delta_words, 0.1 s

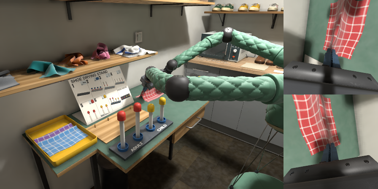R 134 566 1440, -51 84 15, -65 -50 57, 3. L 22 562 1315, -21 84 49, 65 50 -57, 3. Base. Camera 645, 0 42 91, 100 0 0

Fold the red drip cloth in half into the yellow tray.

R right 16 up 13 near 14 tipaway 2 tipleft 2 open 3 L right 16 up 12 near 13 tipaway 2 tipleft 3 open 3 B500500500
